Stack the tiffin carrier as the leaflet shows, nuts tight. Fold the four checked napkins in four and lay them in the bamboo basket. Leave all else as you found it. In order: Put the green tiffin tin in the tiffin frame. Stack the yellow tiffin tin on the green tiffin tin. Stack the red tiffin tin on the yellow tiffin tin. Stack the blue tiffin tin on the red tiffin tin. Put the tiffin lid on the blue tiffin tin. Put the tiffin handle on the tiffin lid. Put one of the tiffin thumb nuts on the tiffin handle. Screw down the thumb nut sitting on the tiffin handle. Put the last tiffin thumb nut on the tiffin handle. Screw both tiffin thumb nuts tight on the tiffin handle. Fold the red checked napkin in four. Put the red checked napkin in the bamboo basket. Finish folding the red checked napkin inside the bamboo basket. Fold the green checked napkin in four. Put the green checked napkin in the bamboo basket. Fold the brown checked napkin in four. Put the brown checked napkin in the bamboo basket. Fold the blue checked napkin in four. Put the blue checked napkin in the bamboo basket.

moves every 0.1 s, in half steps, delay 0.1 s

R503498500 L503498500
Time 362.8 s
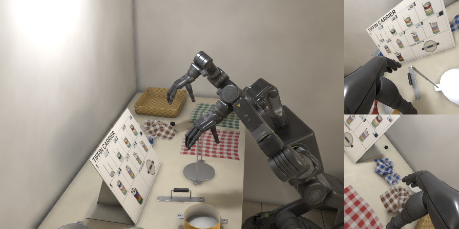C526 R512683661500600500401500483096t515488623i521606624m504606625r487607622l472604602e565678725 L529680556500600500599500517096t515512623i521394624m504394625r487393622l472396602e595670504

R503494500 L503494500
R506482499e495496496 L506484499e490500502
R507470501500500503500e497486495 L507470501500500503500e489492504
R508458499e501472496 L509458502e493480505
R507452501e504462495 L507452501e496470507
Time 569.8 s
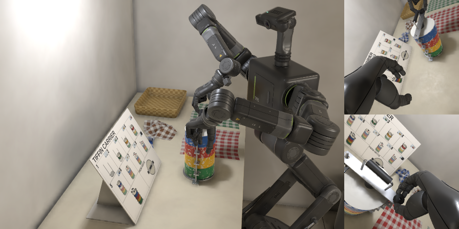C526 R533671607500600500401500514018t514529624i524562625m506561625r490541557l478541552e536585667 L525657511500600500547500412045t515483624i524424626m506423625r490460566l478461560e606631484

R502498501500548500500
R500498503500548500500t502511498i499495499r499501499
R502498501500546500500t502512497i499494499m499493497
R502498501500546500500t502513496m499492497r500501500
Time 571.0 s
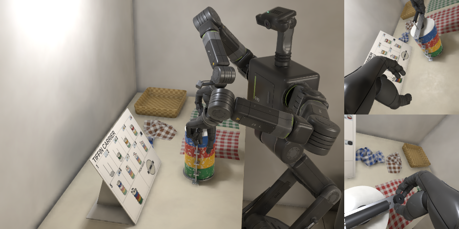C526 R534671607500600500456500590018t514529624i524562625m506562625r490543556l478542551e538585650 L525657511500600500547500412045t515483624i524424626m506423625r490460566l478461560e606631484

R500498503499522502500t503513497
Rt503512497i499495498m499493497
Rt503513497m499492497
R502498501500500500500
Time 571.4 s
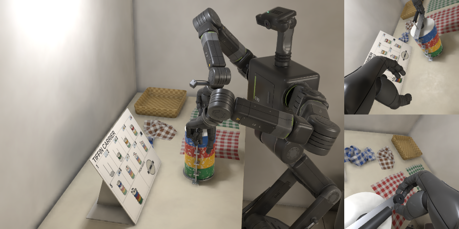C526 R534671607499600500469500595018t514529624i524562625m506561625r490543556l478542551e538585649 L525657511500600500547500412045t515483624i524424626m506423625r490460566l478461560e606631484

Rt503509498i499496499m500494498
Rt502506498i499497499m500496498
Rt500502500i500499500m500498500
Rt499500500i500500499m500501500
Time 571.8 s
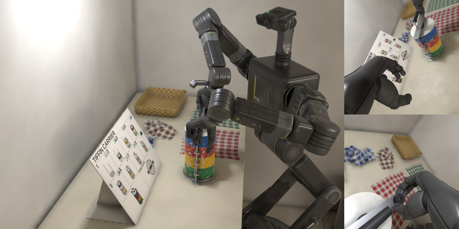C526 R534671607500600500469500595021t514528624i524564625m506563626r490543556l478542551e538585649 L525657511500600500547500412045t515483624i524424626m506423625r490460566l478461560e606631484

Rt500499500i500501500
Rt500498500i500502500m500502500
R500498503t500497500i500502500m500502500
Rt500495500i500505500m500507499r500499501l500499501
Rt501497500m500508499r500500503
Rt501498500m500505500r500499504l500499504
Ri500502500r500497504l501498506
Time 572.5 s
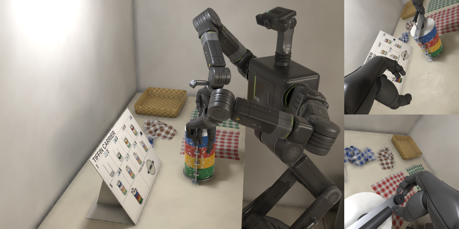C526 R533671607500600500469500595031t514524624i524569625m506570625r490542558l478541552e538585649 L525657511500600500547500412045t515483624i524424626m506423625r490460566l478461560e606631484

R500498503500498500500r500498506
R500498503500486500500l501500503
R503498503500472500500r500500504l500500502
R503498503500452500500l500500502
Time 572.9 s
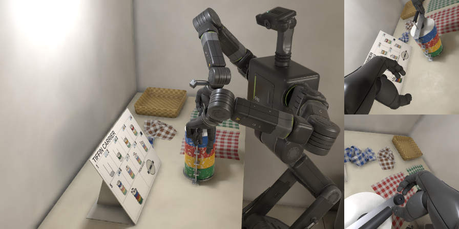C526 R533671607500600500463500593032t515523624i524570625m506571626r490540564l478540557e538585650 L525657511500600500547500412045t515483624i524424626m506423625r490460566l478461560e606631484

R502498504500438500500e505490522
R500500503500430500500r500500501
R500498503500428500500
R502498501500428500500
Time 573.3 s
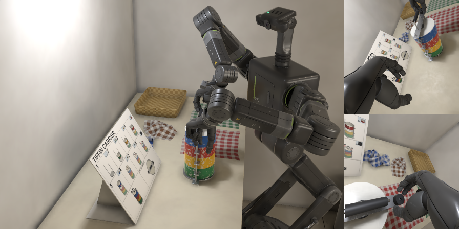C526 R533671607500600500429500570032t515523624i524570625m506571626r490540566l478540559e538584655 L525657511500600500547500412045t515483624i524424626m506423625r490460566l478461560e606631484

R503498503498428499500
R502498504498430499500e491500552
R500498503500430500500
R500498503499428502500
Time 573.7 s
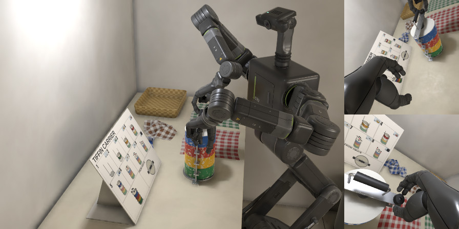C526 R533671607500600500404500529032t515523624i524570625m506571626r490540566l478540559e536584665 L525657511500600500547500412045t515483624i524424626m506423625r490460566l478461560e606631484

R503500503500428500500
R502498504500428500500
R500498503500428500500e488530581
R500498503498428499500
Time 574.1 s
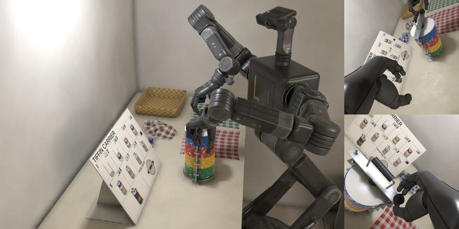C526 R534671607500600501402500480032t515523624i524570625m506571626r490540566l478540559e533589680 L525657511500600500547500412045t515483624i524424626m506423625r490460566l478461560e606631484

R500498503498430499500
R500498503499442502500e493536569
R500498503499458502500
R502498501500476500500
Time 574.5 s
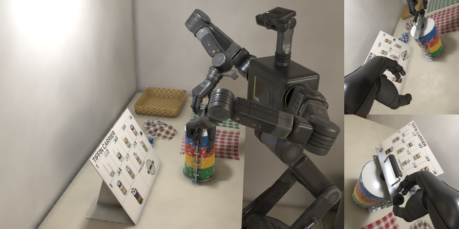C526 R533671607499600500419500441032t515523624i524570625m506571626r490540566l478540559e531596693 L525657511500600500547500412045t515483624i524424626m506423625r490460566l478461560e606632484

hold
hold
hold
hold
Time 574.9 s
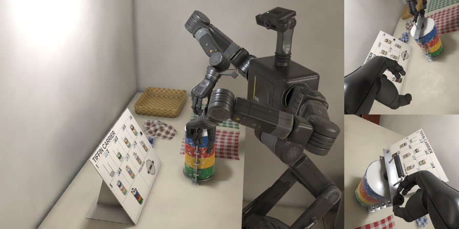C526 R533671607500600500424500435032t515523624i524570625m506571626r490540566l478540559e531597695 L525657511500600500547500412045t515483624i524424626m506423625r490460566l478461560e606632484

Rt500505500i500496500m500495500
hold
Rm500494500
Rt500504500i500496500m500494500
Rt500499500i500496500m500494500
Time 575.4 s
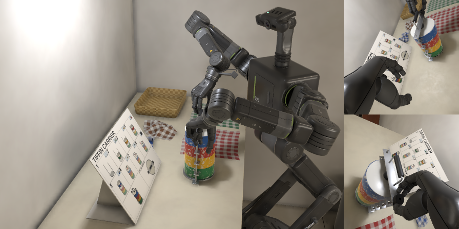C526 R533671607500600500424500436022t515527624i524566625m506564626r490540566l478540559e531597695 L525657511500600500547500412045t515483624i524424626m506423625r490460566l478461560e606632484

Rm500494500
Ri500496500m500500499
R502500504i500496500
Ri500496500
Rt500503500i499500500m500498500
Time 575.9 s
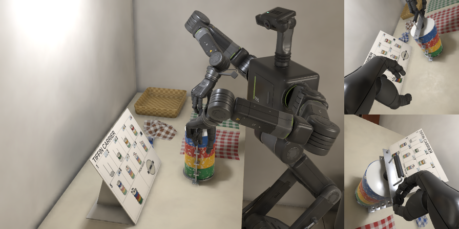C526 R533671607500600500424500436020t515527624i524562626m506563626r490540566l478540559e531597695 L525657511500600500547500412045t515483624i524424626m506423625r490460566l478461560e606632484

Rt501508499i499498499m500495499r500500499l501500499
Rr500500497l501500497
R502498504500504500500i499496499
R502498504500514500500t500507498m500495498r500500497
R500498503500526500500t500509497i499495498m500494497r500500497l500500498
R500500503500538500500l501500498
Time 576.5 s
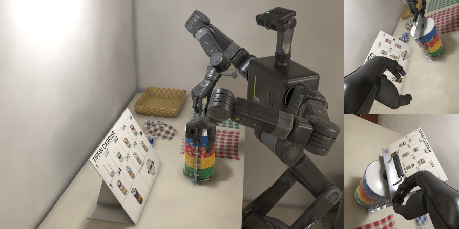C526 R533671607500600500420500440018t515529624i524562625m506562626r490540563l479540556e531595692 L525657511500600500547500412045t515483624i524424626m506423625r490460566l478461560e606632484

R500498503499544502500r500500497l501501498e507468447
R502498504499546502500t501509498i499496499r500501497l500501498
R502498504500548500500
R502498504500548500500m500494498r500501497l500500498
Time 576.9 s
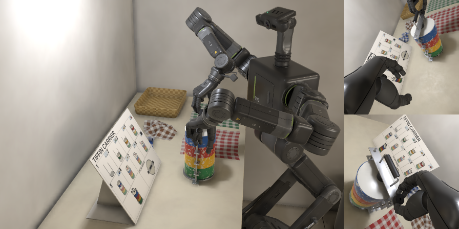C526 R533671607500600500406500466018t514528624i524561625m506562625r490540559l479541554e532590682 L525657510500600500547500412045t515483624i524424626m506423625r490460566l478461560e606631484

R502498501500548500500
R502498501500548500500r500501498l500501498e513478443
R502498501500548500500
R502498504500548500500
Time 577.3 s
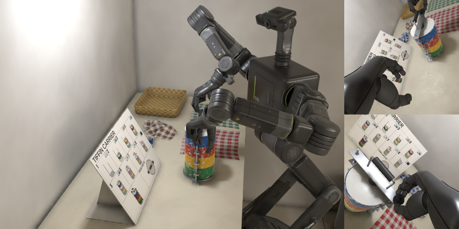C526 R533671607500600500400500498018t514528624i524561625m507562625r490541557l478541552e534586671 L525657511500600500547500412045t515483624i524424626m506423625r490460566l478461560e606631484

R503498503500548500500t502509498r499502499
R502498501500548500500
R502498501500548500500
R503498503500546500500e512492460
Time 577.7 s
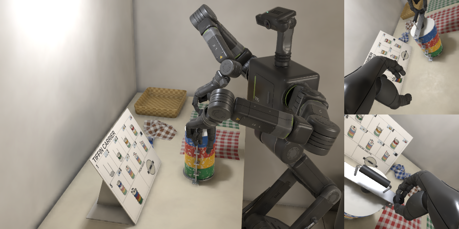C526 R533671607500600500405500530018t514528624i524561625m507562625r490543556l478542551e536584663 L525657511500600500547500412045t515483624i524424626m506423625r490460566l478461560e606631484

R502498501500546500500t502511497i499495498m499493497
R502498501500548500500t502512497m499492497
R502498501500548500500t502511497i499495499
R500498503500548500500t503512497
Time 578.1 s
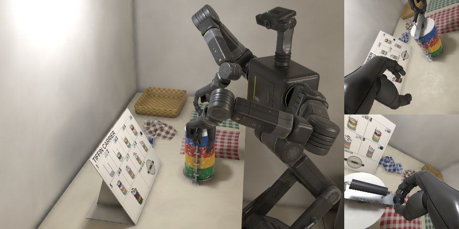C526 R533671607500600500419500559018t514529624i524561625m506562625r490543556l478542551e538584656 L525657511500600500547500412045t515483624i524424626m506423625r490460566l478461560e606631484

R500498503500548500500i499494499
R502498501500548500500i499494498
R502498501500548500500t502511497i499495498
R500498503500546500500t502512497i499494498
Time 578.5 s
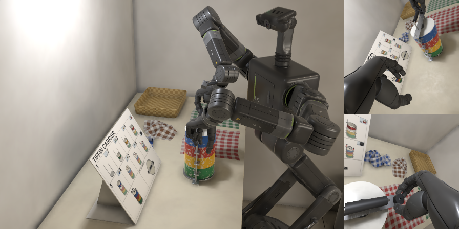C526 R534671607499600500443499582017t515529624i524561625m506562625r490543556l478542551e538585651 L525657511500600500547500412045t515483624i524424626m506423625r490460566l478461560e606631484

R500498503500542500500
R502498501498534499500e505500488
R502498501498522499500
hold
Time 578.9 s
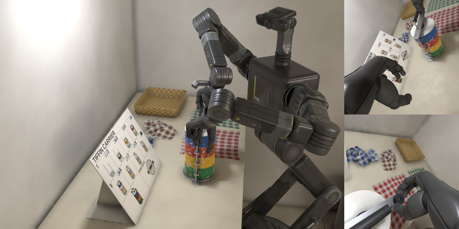C526 R534671607500600500466500594017t514529624i524561625m506562625r490543556l478542551e538585649 L525657511500600500547500412045t515483624i524424626m506423625r490460566l478461560e606631484

R500498503500502500500
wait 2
Rt501506498i499497499m500496498
Rt500501500i500501500m500499500
Rt500499500m500501500
R502498501t500499500i500502500m500502500
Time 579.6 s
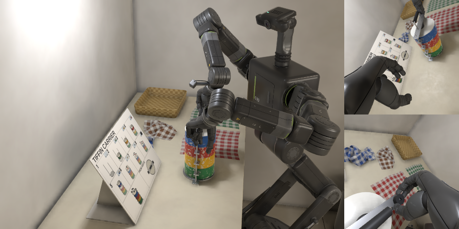C526 R533671607500600500468500595021t514527624i524563625m506564626r490543556l478542551e538585649 L525657511500600500547500412045t515483624i524423626m506423625r490460566l478461560e606631484

Rt500498500i500502500m500502500
Rt500497500i500503500m500503500
Rt501495500i500507500m500507499r500499504l501498502
Rt501497500l501497503
Rm500504500r500498507l500498505
Rr500500504l500499504
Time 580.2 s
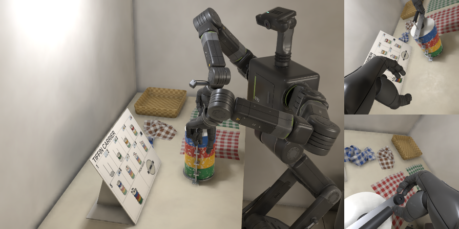C526 R533671607500600500468500595032t515523624i524570625m506571625r490542559l479539553e538585649 L525657511500600500547500412045t515483624i524423626m506423625r490460566l478461560e606631484

R502498504500494500500m500499500r500501503
R500498503500480500500r500500502l501500502
R500498503500462500500r500500502l501500502
R502498504499444502500
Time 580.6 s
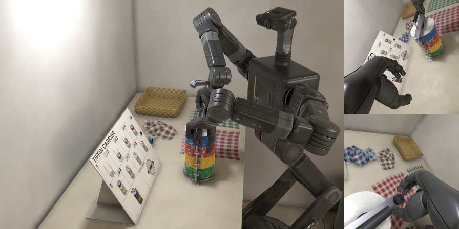C526 R533671607500600500461500592032t515523624i524570625m506570625r490542564l479539557e538585650 L525657511500600500547500412045t515483624i524424626m506423625r490460566l478461560e606631484

R503498503499432502500r500499501l500500502
R503498503500428500500r500499501
R502498501500428500500
R500498503500428500500r500499501e496496543
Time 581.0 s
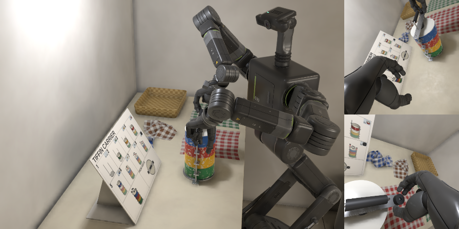C526 R534671607500600500425500566032t515523624i524570625m506570625r490541565l478539559e537584656 L525657511500600500547500412045t515483624i524424626m506423625r490460566l478461560e606631484

R500498503500430500500
R500498503500428500500
R503498503498428499500
R502498504498430499500e486514568
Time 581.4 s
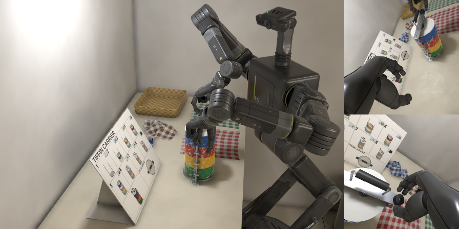C526 R533671607500600501403500522032t515523624i524570625m506570625r490540566l478539560e535585667 L525657511500600500547500412045t515483624i524424626m506423625r490460566l478461560e606631484

R500498503500428500500
R500500503499428502500
R502500504500430500500
R502498504498430499500e491538583
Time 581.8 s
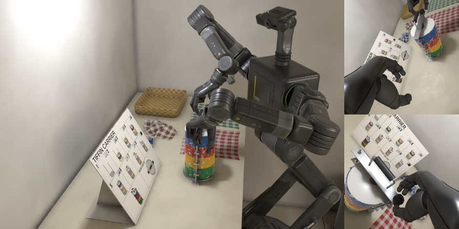C526 R534671607500600500403500474032t515523624i524570625m506570625r490540566l478539560e532590682 L525657511500600500547500412045t515483624i524424626m506423625r490460566l478461560e606631484

R500498503500436500500
R500498503499448502500
R502498501499466502500
hold
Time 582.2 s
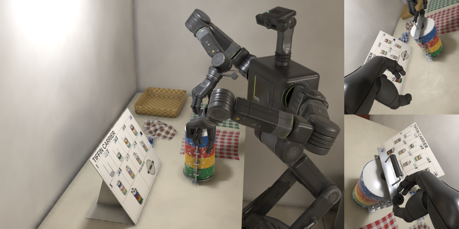C526 R533671607499600500421500439032t515523624i524570625m506570625r490540566l478539560e531596694 L525657511500600500547500412045t515483624i524424626m506423625r490460566l478461560e606631484

R502498501500494500500
hold
hold
Rt500502500i500497500m501498500
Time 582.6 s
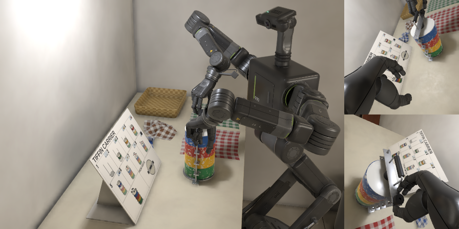C526 R534671607499600500424500435032t515523624i524570625m506570625r490540566l478539560e531596695 L525657511500600500547500412045t515483624i524424626m506423625r490460566l478461560e606631484

Rt500504500i500495500m501496500
Rm500496500
Rt500504500i500495500m500496500
Rt500503500i500495500m500496500
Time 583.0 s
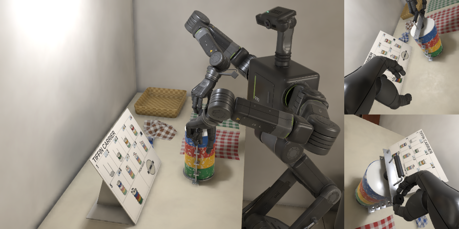C526 R534671607499600500424500435024t515527624i524565625m506566625r490540566l478539560e531597695 L525657511500600500547500412045t515483624i524424626m506423625r490460566l478461560e606631484

Rt500504500i500495500m500496500
Rt500498500i500495500m500496500
Rt500498500i499500500m500495500
Rt500501500i499498500m499500500
Rt501508499i499496499m500498499r500500499l501500499
Rt501513497i499493498m500497498r500500497l501500497
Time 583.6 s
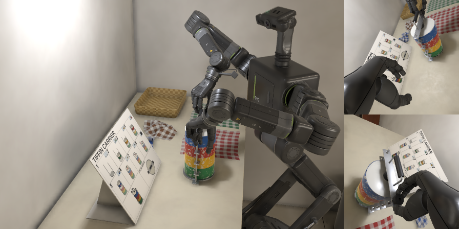C526 R533671606499600500424500435020t515527624i524562626m506562625r490540566l478539559e531596695 L525657511500600500547500412045t515483624i524424626m506423625r490460566l478461560e606631484

Rm500496498
R500500503500502500500i499493498m500495498r500500497
R500498503500510500500t501510498r500500497l501501497
R500498503500520500500
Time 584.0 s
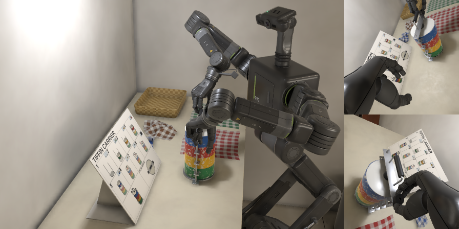C526 R533671607500600500422500437018t515528624i524562626m506561625r490540562l479539556e531596694 L525657511500600500547500412045t515483624i524424626m506423625r490460566l478461560e606631484

R500498503500532500500i499493498r500500497
R500498503500542500500r500501497l500500498e507470454
R502500504500546500500
R502500504500548500500r500501497l500500498
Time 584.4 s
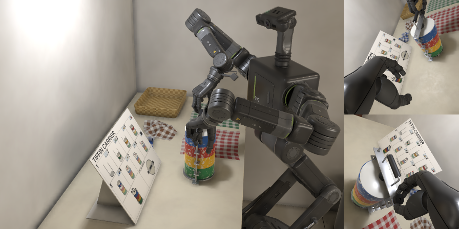C526 R533671607500600500409500458018t514528624i524561626m507561625r490541559l479540553e532591686 L525657511500600500547500412045t515483624i524424626m506423625r490460566l478461560e606631484

R500498503500548500500
R500498503500548500500t503512497i499492497r500501498l500501499
R502498501500548500500t503511498i499493498l500501499e514476442
R502500501500548500500r500501499
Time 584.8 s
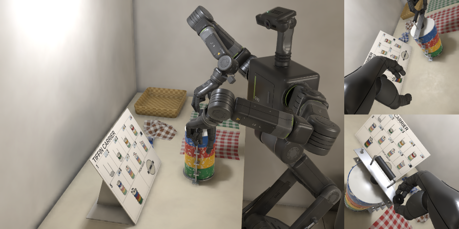C526 R533671607500600500401500490018t514528624i524561626m507561625r490541557l478541552e533587675 L525657511500600500547500412045t515483624i524424626m506423625r490460566l478461560e606631484

R502500501500548500500t503511497r499501499l500501499
R500498503500548500500t503512497
R502498501500548500500t504513496i498492497m499495498r500501499
R502500501500548500500t504515496i498491497m499494498
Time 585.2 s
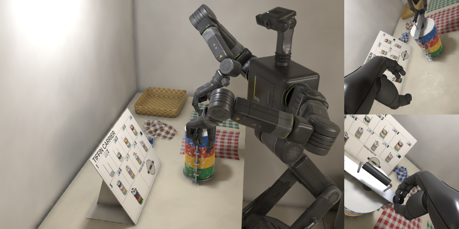C526 R533671607500600500403500522018t514528624i524561626m506561625r490542556l478542551e535585666 L525657511500600500547500412045t515483624i524424626m506423625r490460566l478461560e606631484

R502500501500548500500t503511498i498493498m500496499r500501500
R500498503500548500500t504512497i498492497m500495498e512492460
R500498503500546500500t504513496i498491497
R500500503500548500500t504515496m500494498
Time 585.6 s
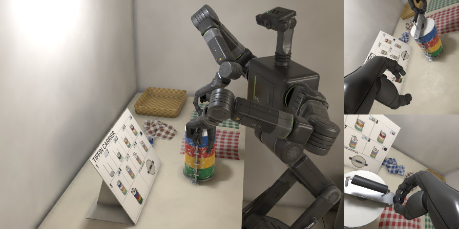C526 R533671607500600500415500552018t515528624i523561626m506561625r490543556l478542551e537583659 L525657511500600500547500412045t515483624i524424626m506423625r490460566l478461560e606631484

R502500501500548500500t503513496m500495498
R502498501500548500500t503511498i499492498m500496499
R502498501500548500500t503513496m499495498
R500498503500548500500t503514496i499491497
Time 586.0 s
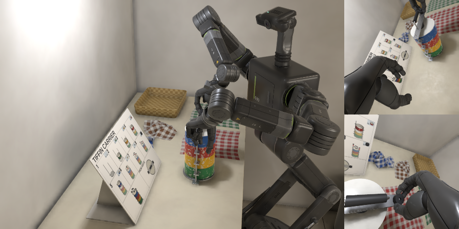C526 R534671607500600500436500577018t515529624i524562626m506562625r490543556l478542551e538584653 L525657511500600500547500412045t515483624i524424626m506423625r490460566l478461560e606631484

R499500502500548500500t503515496i498490497m500494498
R499500502500546500500t503512497i498491497m500495498
R500498503500538500500t504514496i498491497m500494498
R500498503500528500500t504515496i499490497e505500488
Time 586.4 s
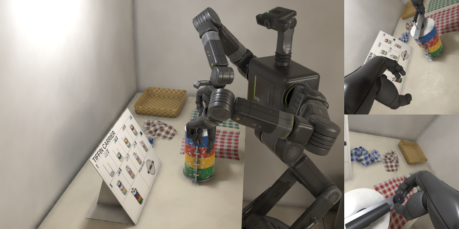C526 R534671607500600500462500592018t514529624i523561626m506561625r490543556l478542551e538585650 L525657511500600500547500412045t515483624i524424626m506423625r490460566l478461560e606631484

R499498502500516500500
Rt504513496i499491497m500495498
Rt504515496i498490497m500494498
R500500503
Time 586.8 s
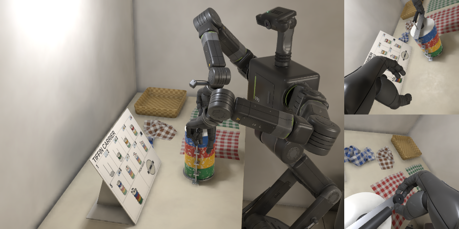C526 R534671607500600501469499595017t514529624i524561626m506561625r490543556l478542551e538585649 L525657511500600500547500412045t515483624i524424626m506423625r490460566l478461560e606631484

hold
Rt502508499i499495499m500497499
Rt499500500i501500500m500501500
Rt500499500i500501500
Rt500498500i500502500m500502500
Rt501498500i500502500m500502500
Rt501497500i500503500m500503500
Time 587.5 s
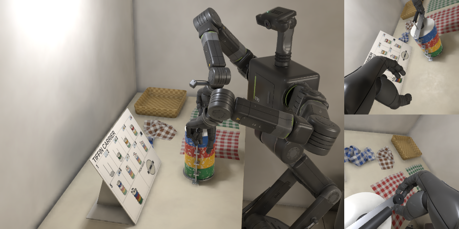C526 R534671607500600500469499595022t514527625i524563626m506563625r490543556l478542551e538585649 L525657511500600500547500412045t515483624i524424626m506423625r490460566l478461560e606631484

Rt501495500i500508500m500508500r500498503l500499503
Rt500497500i499506499m500506500r500497504
Rt500499500r500498506l501498506
Rr500499503
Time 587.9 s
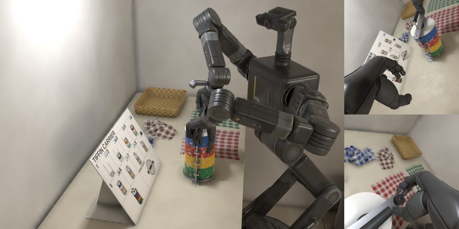C526 R533671607500600500468499595032t515522625i524570626m506570625r490541559l478540553e538585649 L525657511500600500547500412045t515483624i524424626m506423625r490460566l478461560e606631484

R502498501500494500500r500500502l500500503
R502498501500480500500r500500502l500500502
R500498503500462500500l500500502
R502498504497444500500r500500502
